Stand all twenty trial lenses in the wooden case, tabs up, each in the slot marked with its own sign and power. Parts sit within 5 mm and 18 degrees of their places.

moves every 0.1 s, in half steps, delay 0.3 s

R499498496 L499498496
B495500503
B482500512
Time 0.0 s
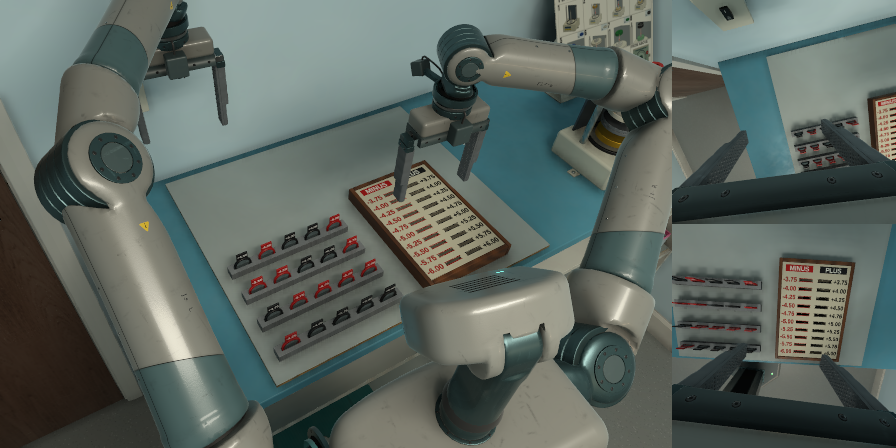C548 R551674430500600500590500543128e634621426 L439657443500600500590500543128e437607359

B466499522
B456499527
B456499527
B464499522
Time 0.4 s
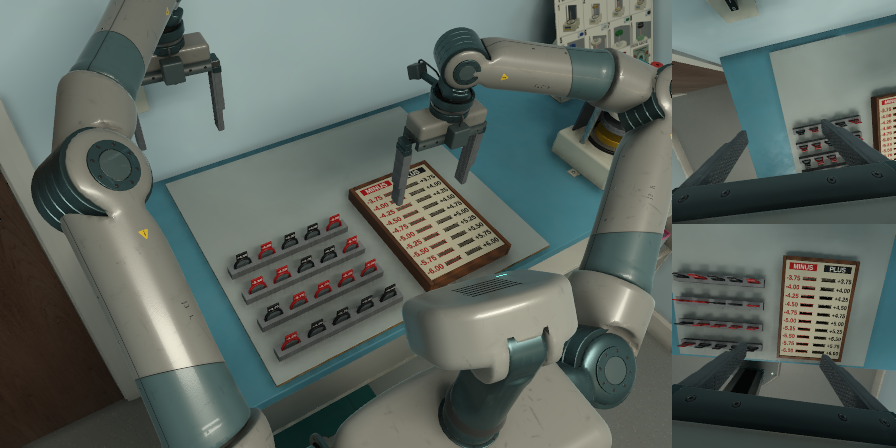C548 R549675425500600499589500546128e633621422 L437658434500600499589501547128e438607348

B480500513
R494508516
hold
hold
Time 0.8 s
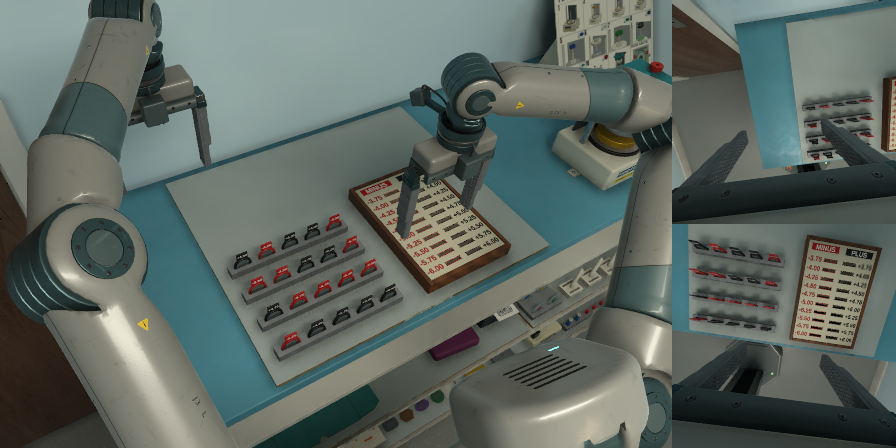C548 R549673407500600501585500552128e632621414 L437655409500600501585500552128e442608328

hold
hold
hold
hold
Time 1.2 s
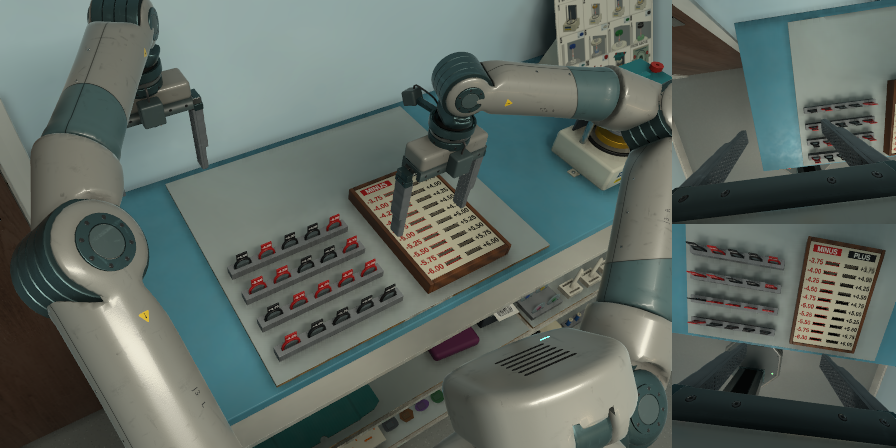C548 R548674411500600499585500552128e632621415 L435657413500600500585500552128e442607328

hold
hold
hold
L502496493
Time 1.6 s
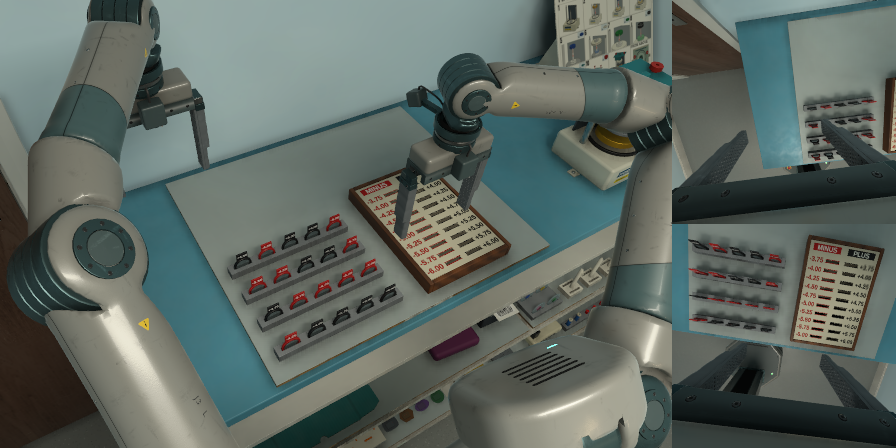C548 R548674410500600500585500552128e632621414 L435657412500600500585500552128e442607328

hold
hold
R484514490500500500460 L494498475
R469532480500500500460 L491496450
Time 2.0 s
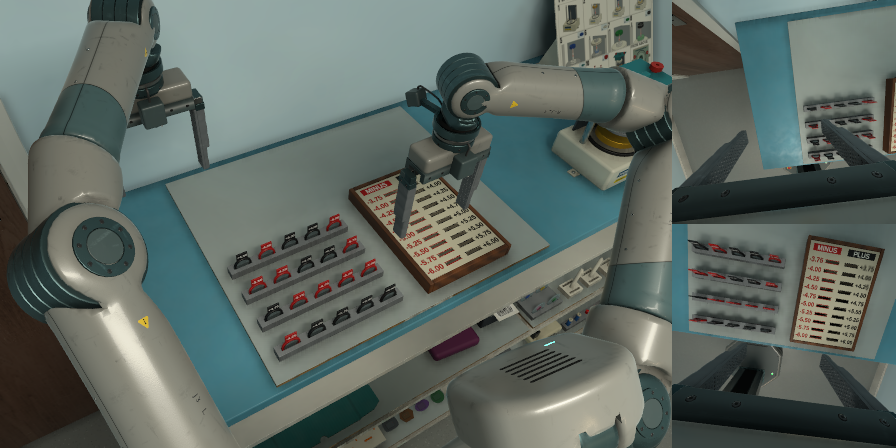C548 R548674410500600500585500552128e632621414 L436656412500600500585500552128e442607328

R455548470500500500460 L487492422
R447556464500500500460 L483490403
R448570466500500500469e443508519 L483488388e448470397
R450584467 L482488378e447474388
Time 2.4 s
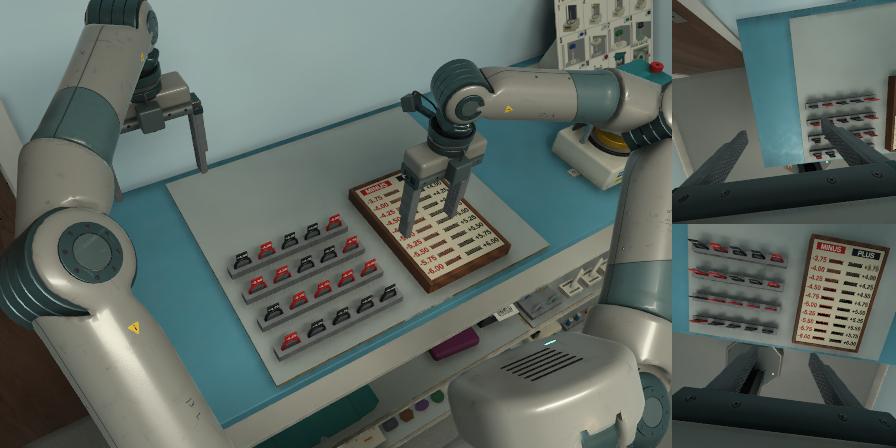C548 R545678408500600500585500552067e628621416 L435656406499600500585501552128e438605322

R461596476 L483488374e450478383
R474602483 L482488370e451486381
R486598489501502502500 L482488370e456492382
R496590493 L482488370e458498383
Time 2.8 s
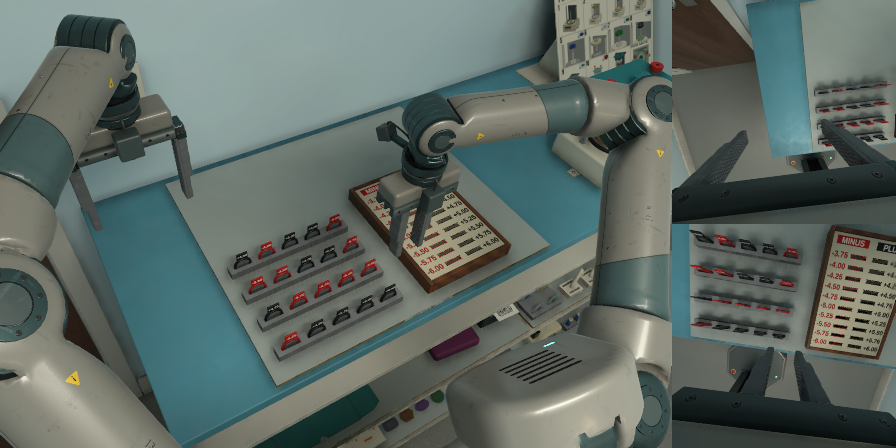C548 R537691403501600500585500552036e620623419 L431655388499600501585500552128e429600303

R499572496 L482488370e461504386
R501554498 L482488372e456520390
R501532498 L483490380e454534403
L484490392
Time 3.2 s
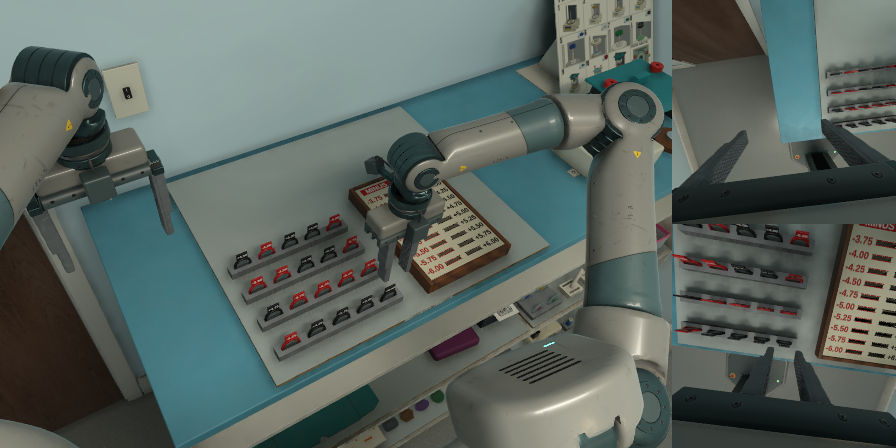C548 R535706402500600500586500551036e617629422 L428653368500600501585500552128e422598283

L487492414
L491494436
L494496460
hold
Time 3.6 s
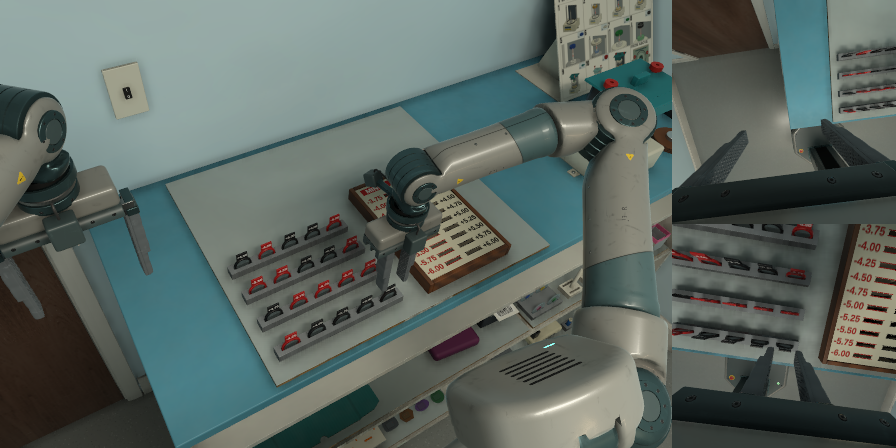C548 R535710402500600500586500551036e616631423 L425652350500600501585500552128e415603267

hold
hold
hold
hold
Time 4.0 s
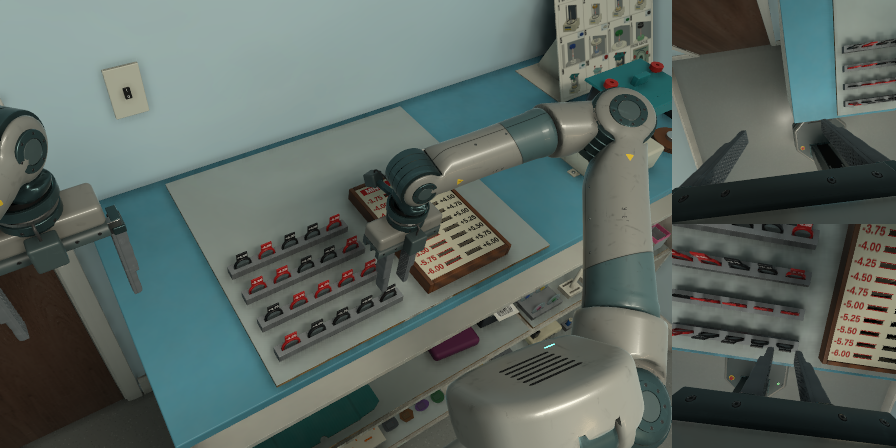C548 R535710402500600500586500551036e616631423 L424652345500600500585500552128e414605263

hold
L503496497
R503498497 L505496496
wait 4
R501520502
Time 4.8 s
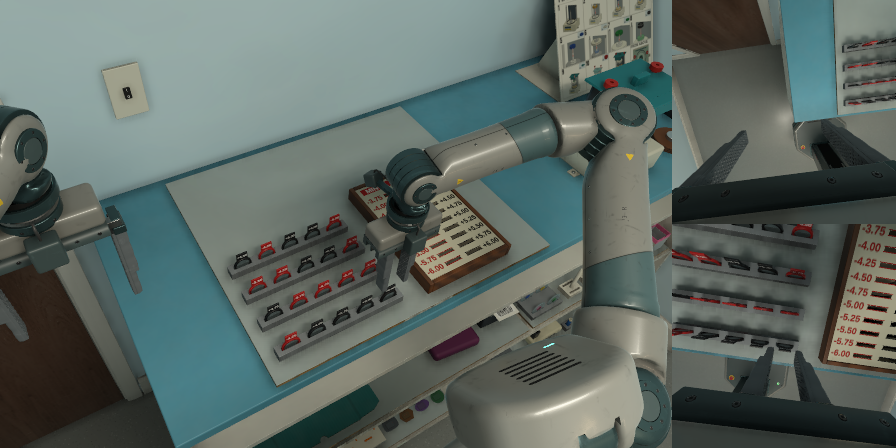C548 R535710402500600500586500551036e617631423 L424651345500600500585500552128e414604263

R501540504
R501548502
R500540500
hold
R501510498
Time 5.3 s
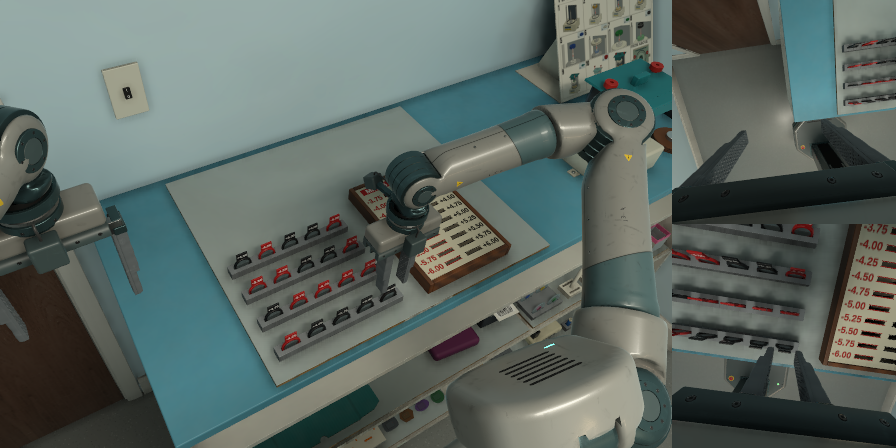C548 R535713402500600500586500551036e616634425 L425651345500600500585500552128e414604263

hold
hold
hold
R502498499500500500464
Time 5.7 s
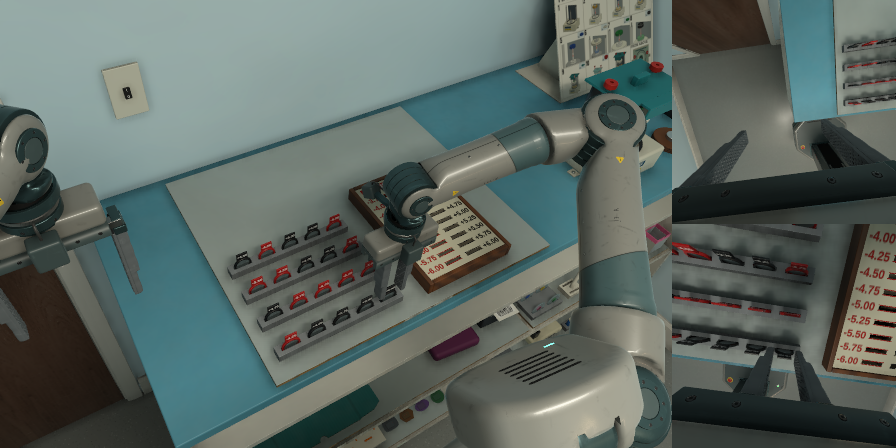C548 R535718402500600500586500551036e615636425 L425651345500600500585500552128e414604263

hold
hold
hold
R502486499
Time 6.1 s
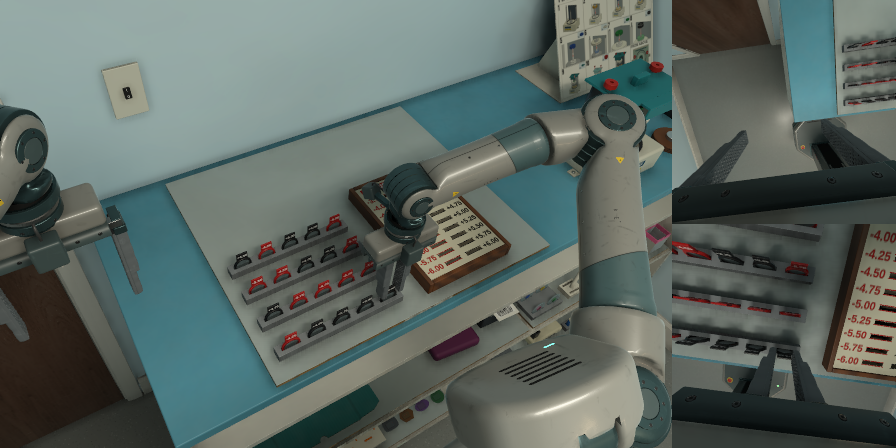C548 R535718402500600500586500551023e615636425 L425651345500600500585500552128e414604263

R502464499
R511446509
R528438525e539478484
R549438546
R567444563
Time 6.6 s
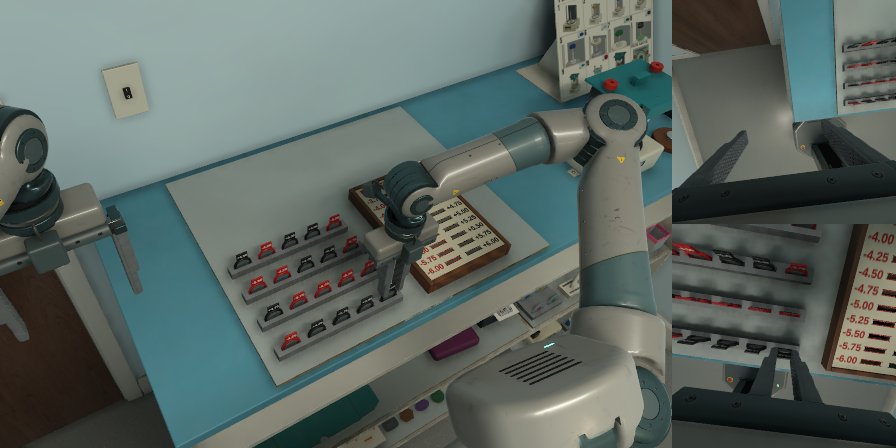C548 R535714403500600500586500551023e617634424 L424651345500600500585500552128e414604263

R579450576
R585458581e590518479
R588464584e585518476
R589468586
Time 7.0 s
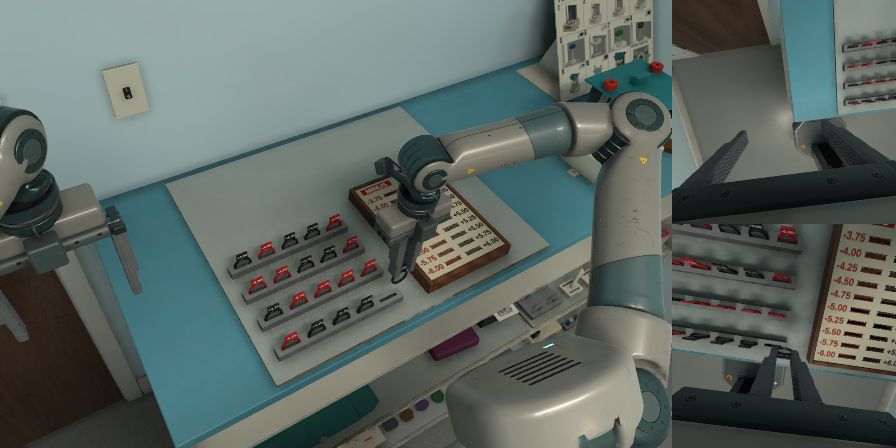C548 R542705410499600500586501551023e629634421 L425651345500600500585500552128e414604263

R591476587
R593482587
R588490584e559528480
R581500576
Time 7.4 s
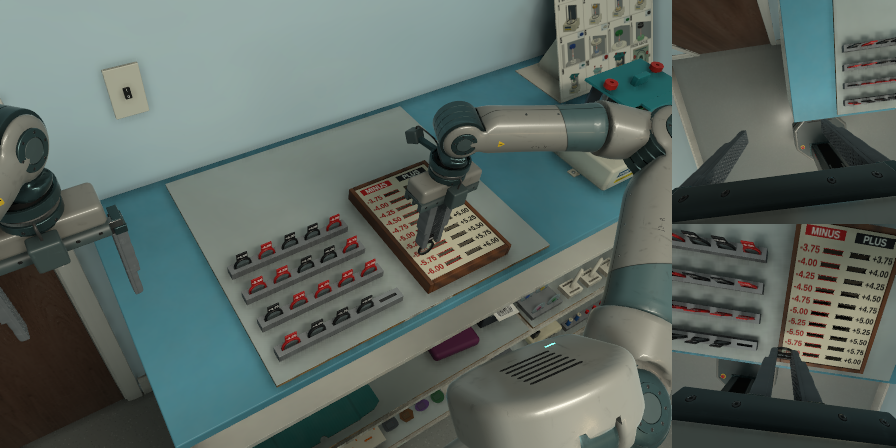C548 R556700424499600499586501551023e643638417 L425651345500600500585500552128e414604263

R567506563
R552512549
R535510531
R520506517
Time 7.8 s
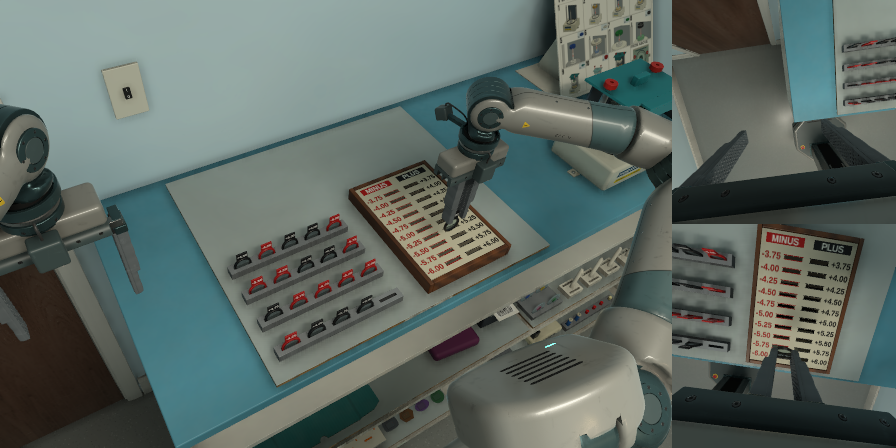C548 R570698437499600499586501551023e652642414 L425651345500600500585500552128e414604263

R508502506
hold
hold
hold
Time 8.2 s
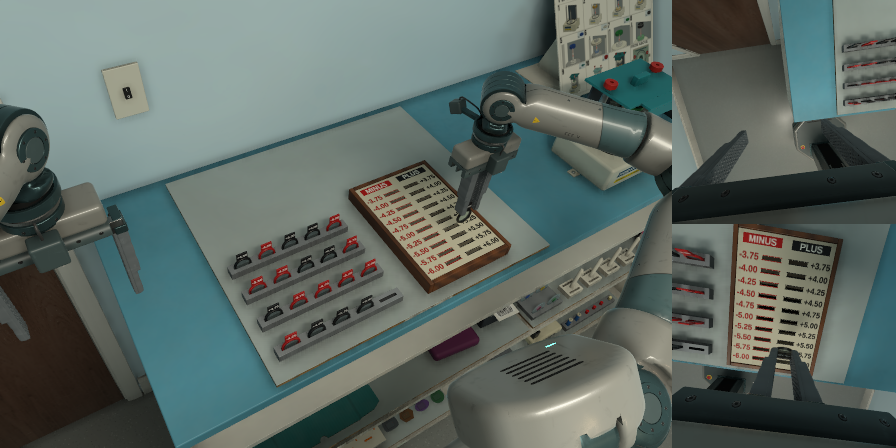C548 R576700442500600500586500551023e655645413 L425651345500600500585500552128e414604263

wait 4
R499522496
R500544494
R500556494
R501554496
R501546498e499514504
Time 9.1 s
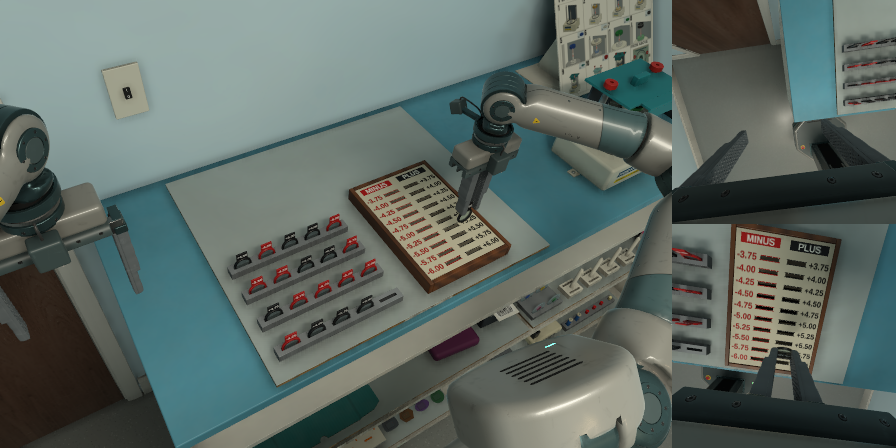C548 R576702442500600500586500551023e655646414 L425651345500600500585500552128e414604263

R499542498e502508501
R499534498e499506502
R499530498
R501518498
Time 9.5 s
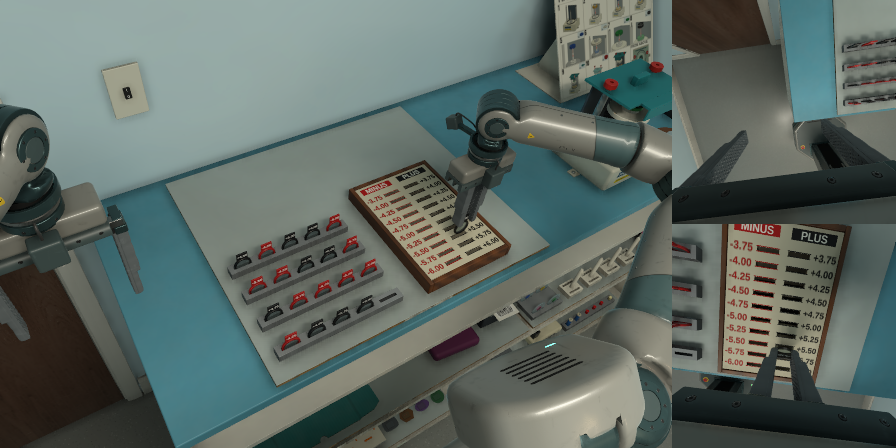C548 R576711442500600500586500551023e656649414 L425651345500600500585500552128e414604263

hold
hold
hold
hold
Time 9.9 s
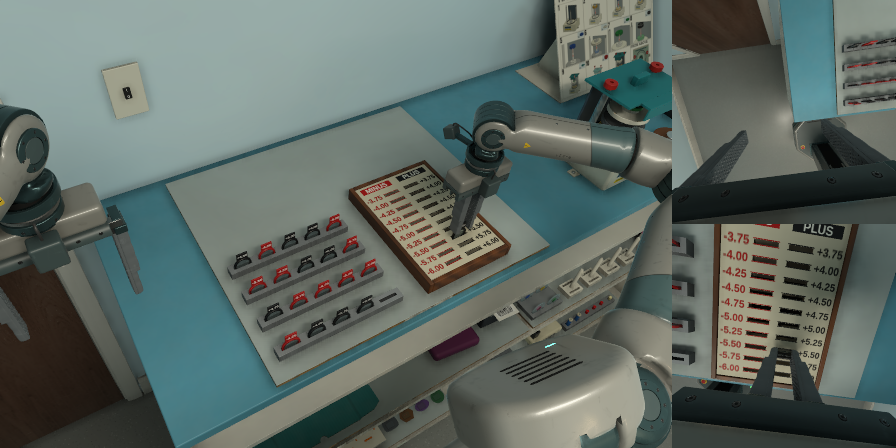C548 R576715442500600500586500551023e656650414 L425651345500600500585500552128e414604263

R499498498500500500513
hold
hold
hold
R501486498
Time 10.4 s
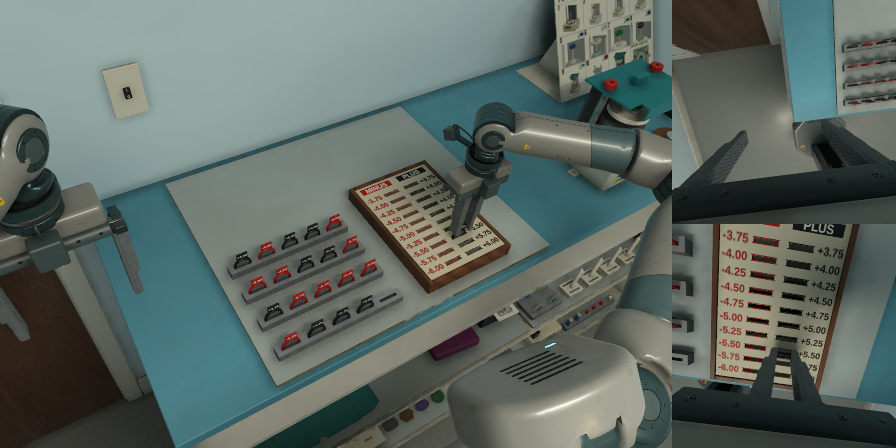C548 R576716442500600500586500551036e656650414 L425651345500600500585500552128e414604263

R501464498
R487450485
R461450462
R433462437
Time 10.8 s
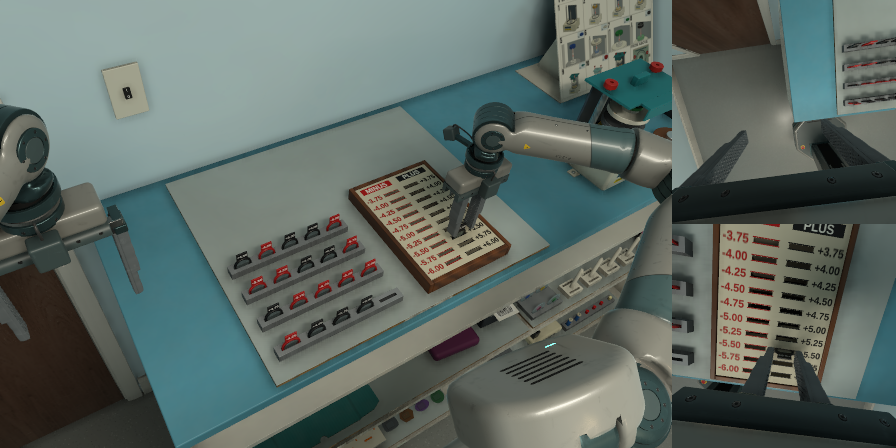C548 R576715442500600500586500551036e656649414 L425651345500600500585500552128e414604263

R410476416e430456525
R396488404
R392496397
R391500395e394458530
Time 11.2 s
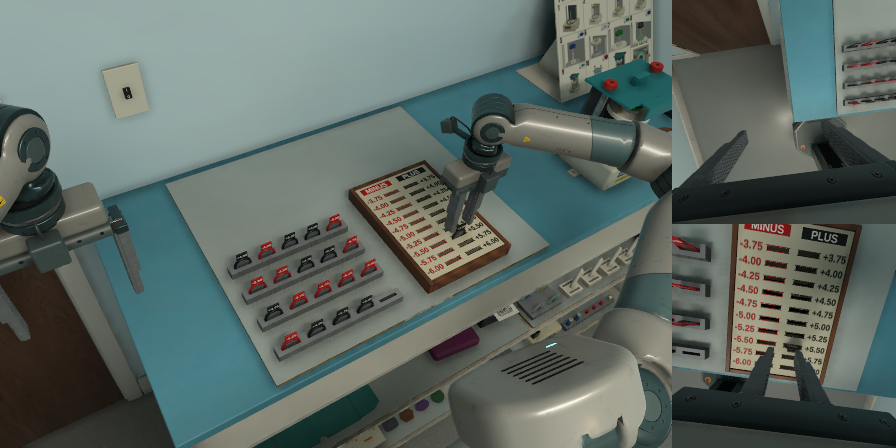C548 R569708436500600500586500551036e650645416 L425651345500600500585500552128e414604263

R391504395e385458526
R389506396e377458522
R389508396e370460518
R395510400
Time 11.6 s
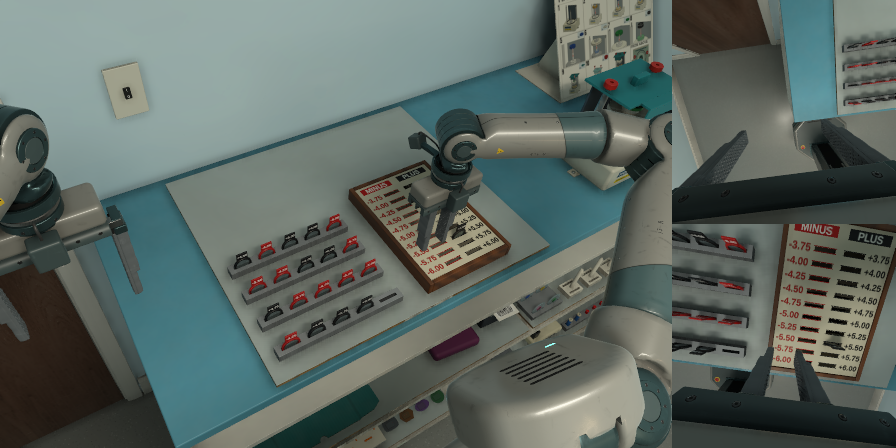C548 R552707421501600500586499551036e634637421 L425651345500600500585500552128e414604263

R405510407
R421510424
R438508439
R458506458
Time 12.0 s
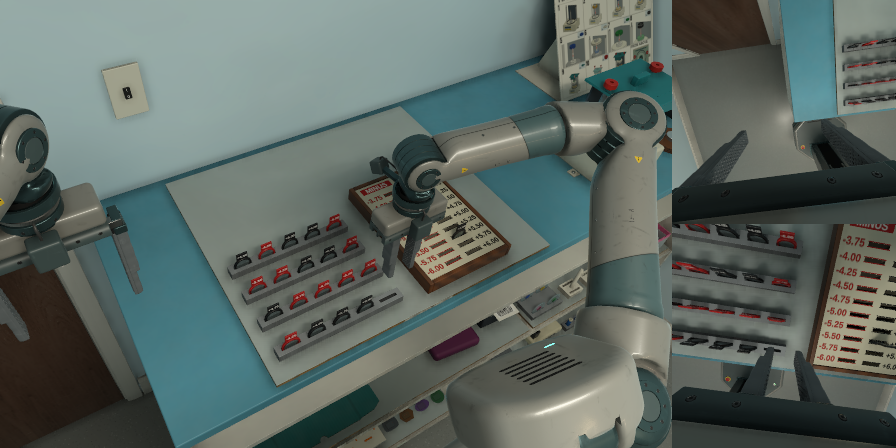C548 R534709405501600500586499551036e613631424 L425651345500600500585500552128e414604263

hold
hold
R499500496
hold
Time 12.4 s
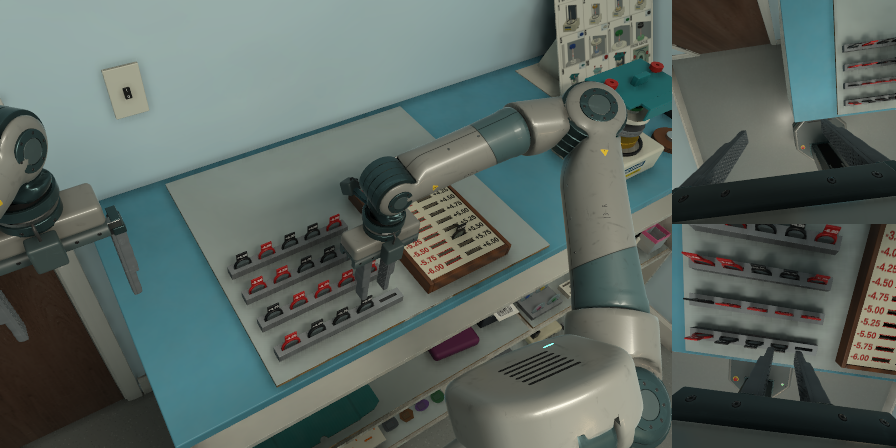C548 R524710396501600500586499551036e602630424 L424651345500600500585500552128e414604263

hold
hold
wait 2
R504498501
hold
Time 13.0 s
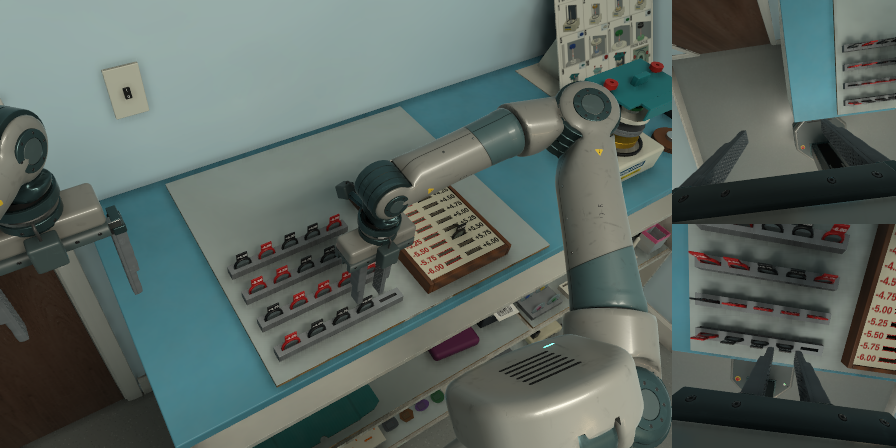C548 R523710395500600500586500551036e602630424 L424651345500600500585500552128e414604263

hold
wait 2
R502518499e494506502
R502536499
R502542499
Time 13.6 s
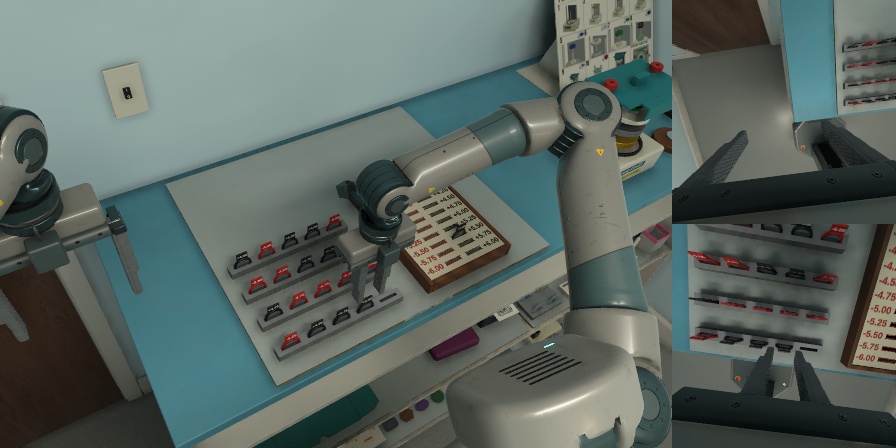C548 R523710395500600500586500551036e602630424 L424651345500600500585500552128e414604263

R502536499
R502522499
hold
hold
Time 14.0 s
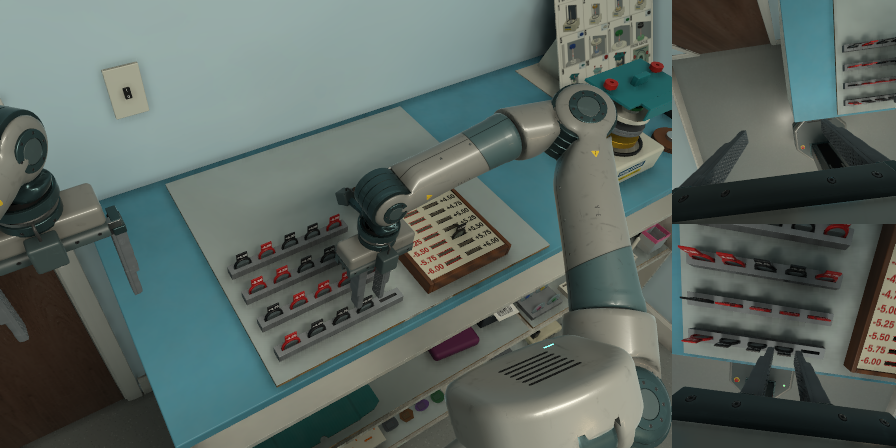C548 R523716395500600500586500551036e601632425 L424651345500600500585500552128e414605263

hold
R502500499500500500464
hold
hold
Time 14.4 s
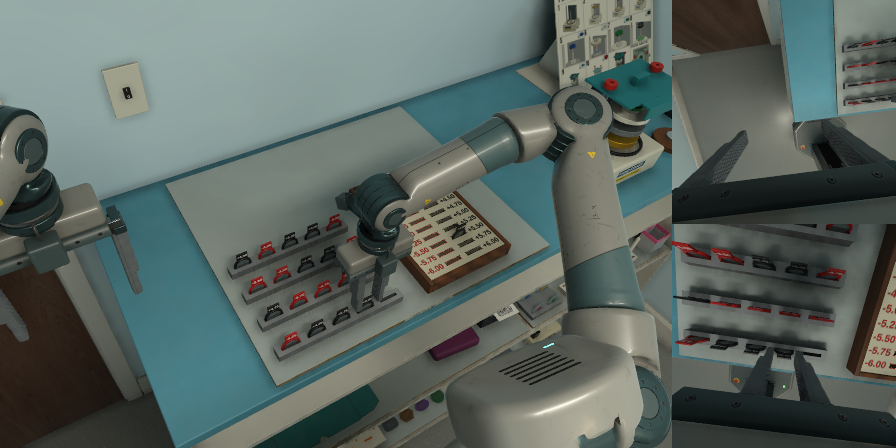C548 R523718395500600500586500551036e601633425 L425651345500600500585500552128e414604263

hold
R502496499
R502476499
R504454501
R518436518
R535432540e555478488
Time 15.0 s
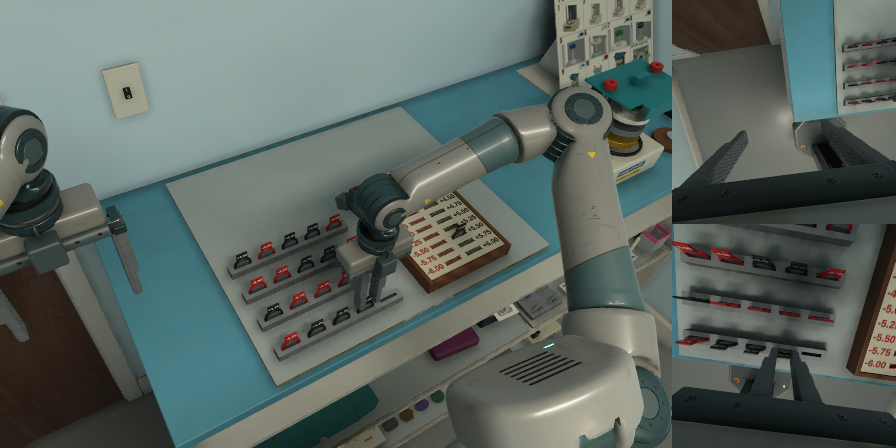C548 R523717395500600500586500551023e601633425 L424651345500600500585500552128e414605263

R555438565e579490491
R570450587e594506493
R582462598e600518493
R586470606502500499500e598524491
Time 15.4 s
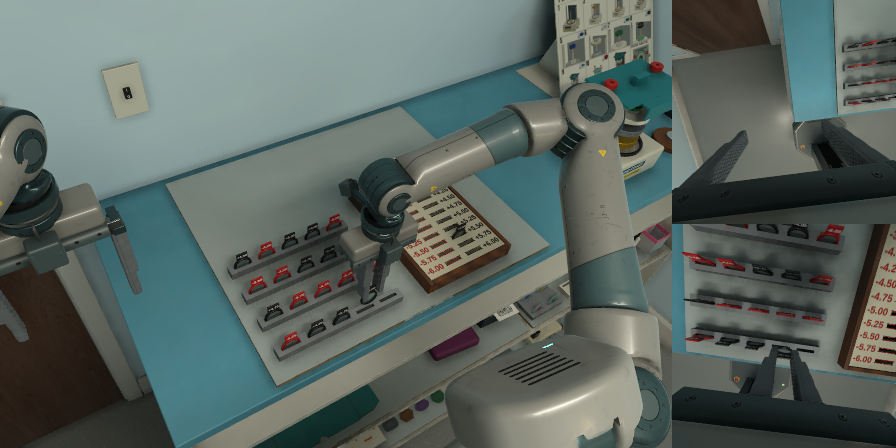C548 R526708399500600500586500551023e609629423 L424651345500600500585500552128e414604263

R586476606e593526489
R588482605e584532489
R589486607e578530487 L501498498
R589488607
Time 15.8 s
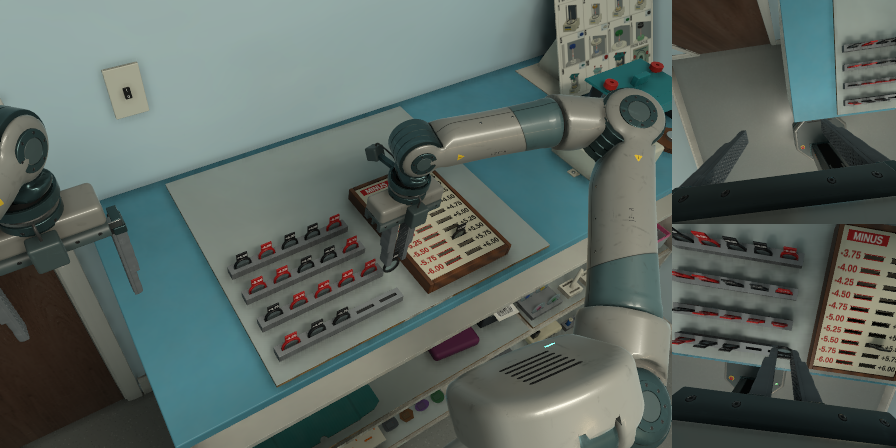C548 R539702415499600499586501551023e626633422 L425651345500600500585500552128e414604263

R589492609
R587494607
R582498598e543524489
R572502587
